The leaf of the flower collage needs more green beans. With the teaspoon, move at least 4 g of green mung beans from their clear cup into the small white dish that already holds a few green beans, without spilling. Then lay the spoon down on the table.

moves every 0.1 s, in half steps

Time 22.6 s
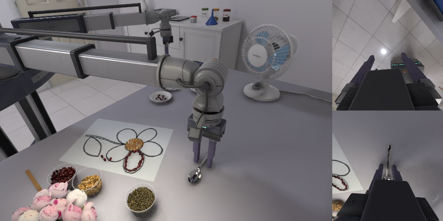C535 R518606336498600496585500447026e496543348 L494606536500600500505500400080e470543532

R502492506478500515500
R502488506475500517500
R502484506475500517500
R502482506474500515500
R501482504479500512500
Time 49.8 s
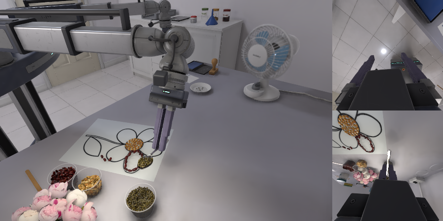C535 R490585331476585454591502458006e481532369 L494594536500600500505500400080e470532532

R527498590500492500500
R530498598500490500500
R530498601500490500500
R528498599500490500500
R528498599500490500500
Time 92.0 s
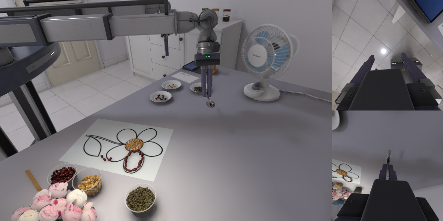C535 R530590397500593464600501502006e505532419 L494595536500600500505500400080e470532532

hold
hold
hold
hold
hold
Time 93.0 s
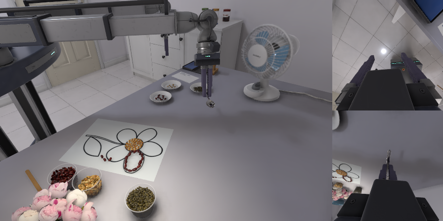C535 R530591397500593464600501502006e505532419 L494595536500600500505500400080e470532532

R500532500e500534500 L500532500e500534500
R499548498e501546497 L499548498e500546500
R499556498e499550496 L499556498e500550500
R497554499e498548497 L497556499e500548500
R498548501e498548501 L498550501e500548500
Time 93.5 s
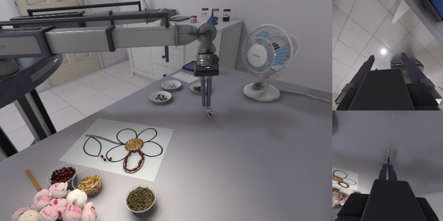C535 R530601396500594465600501502006e505543419 L494605536500600500505500400080e470543532

R498532501e499538506 L498536501e500538500
R500514500
hold
hold
hold
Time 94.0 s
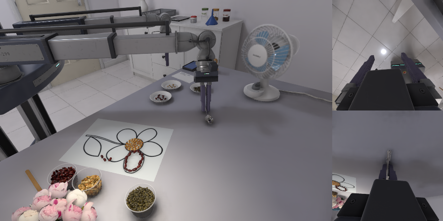C535 R530606397500593464600501502006e505547419 L494610536500600500505500400080e470547532

hold
hold
hold
hold
hold
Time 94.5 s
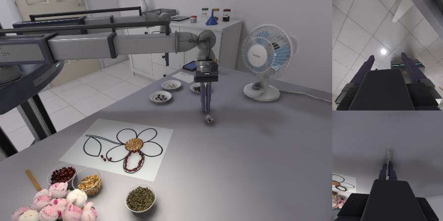C535 R530606397500593464600501502006e505547419 L494610536500600500505500400080e470547532

hold
hold
hold
hold
hold
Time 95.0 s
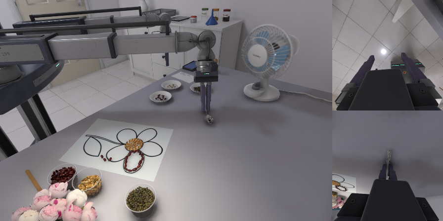C535 R530606397500593464600501502006e505547419 L494610536500600500505500400080e470547532

R498496501499500498520
hold
R498498501500500500500
hold
R499498498
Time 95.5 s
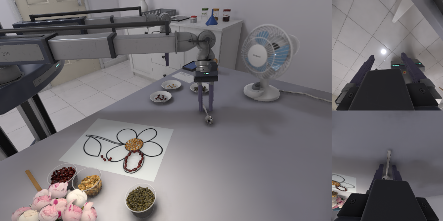C535 R530606397501593464600500502026e505547420 L494610536500600500505500400080e470547532

hold
hold
hold
hold
hold
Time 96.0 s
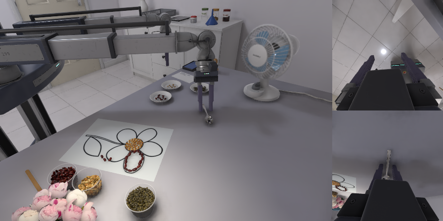C535 R530606397500593464600500502026e505547419 L494610536500600500505500400080e470547532

R498494501 L500494500
R498484501e498488501 L499484498e500488500
R498468501e500472500 L499470498e500472500
R499454498e499460503 L497454499e500460500
R499440498e499452506 L498440501e500452500
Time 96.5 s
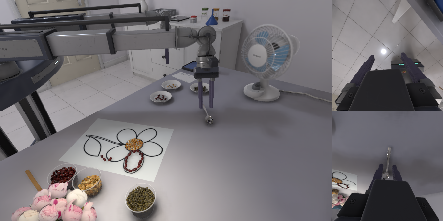C535 R530601397500593464600500502026e505542420 L494605536500600500505500400080e470542532

R497434499e498452508 L498434501e500452500
R498436501e500452507 L500436500e500452500
R498438501e499452503 L500436500e500452500
R500438500e501452502 L499436498e500452500
R499440498e500452500 L497436499e500452500
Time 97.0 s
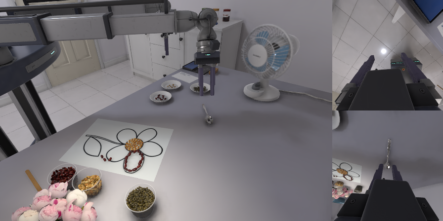C535 R530588397500593462600500502026e505530420 L495593536500600500505500400080e470530532

R499442498e500452500 L497438499e498452501
R497448499e499452496 L498444501e500452500
R498460501e499460496 L500458500e500460500
hold
hold
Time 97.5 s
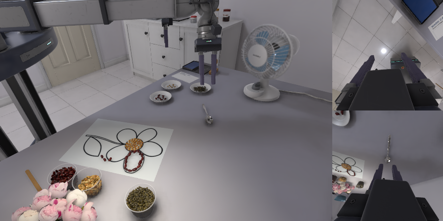C535 R530578397500593464600500502026e505520420 L494582536500600500505500400080e470520532

hold
hold
hold
hold
hold
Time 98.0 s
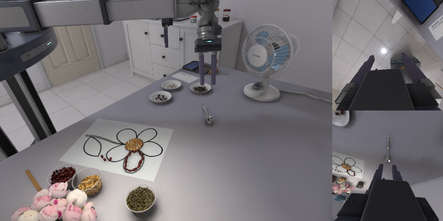C535 R530579397500593464600500502026e505520420 L495583536500600500505500400080e470520532

hold
hold
hold
hold
hold
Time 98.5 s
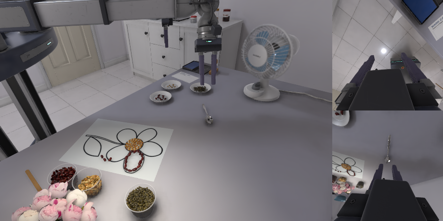C535 R530579397500593464600500502026e505520420 L495583536500600500505500400080e470520532

hold
hold
hold
hold
hold
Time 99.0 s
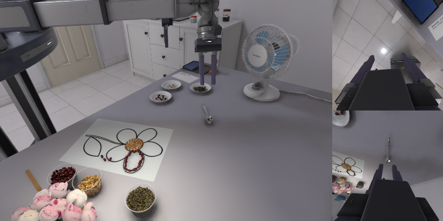C535 R530579397500593464600500502026e505520420 L495583536500600500505500400080e470520532

hold
hold
hold
hold
hold
hold
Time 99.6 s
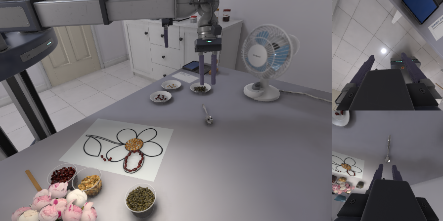C535 R530579397500593464600500502026e505520420 L495583536500600500505500400080e470520532

hold
hold
hold
hold
hold
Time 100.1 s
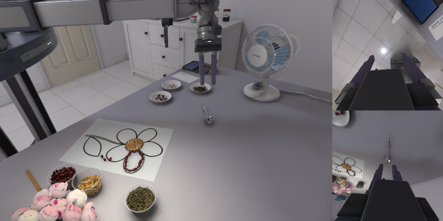C535 R530579397500593464600500502026e505520420 L495583536500600500505500400080e470520532

hold
hold
hold
hold
hold
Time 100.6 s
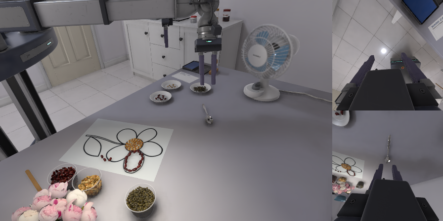C535 R530579397500593464600500502026e505520420 L495583536500600500505500400080e470520532

hold
hold
hold
hold
hold
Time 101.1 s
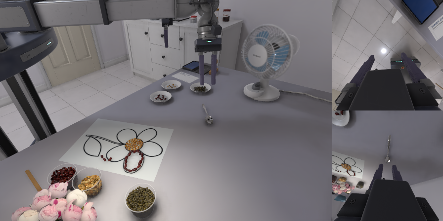C535 R530579397500593464600500502026e505520420 L495583536500600500505500400080e470520532

hold
hold
hold
hold
hold
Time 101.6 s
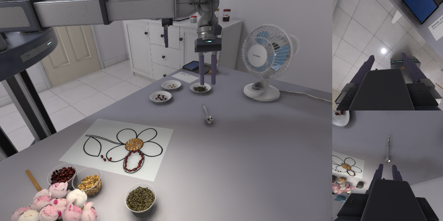C535 R530579397500593464600500502026e505520420 L495583536500600500505500400080e470520532

hold
hold
hold
hold
hold
hold
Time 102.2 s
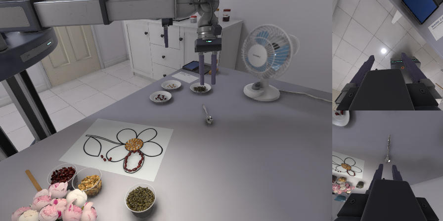C535 R530579397500593464600500502026e505520420 L495583536500600500505500400080e470520532

hold
hold
hold
hold
hold
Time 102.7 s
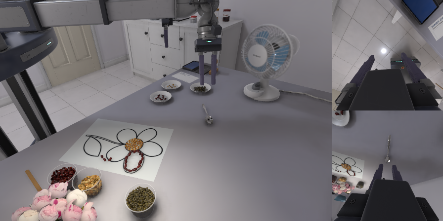C535 R530579397500593464600500502026e505520420 L495583536500600500505500400080e470520532

done
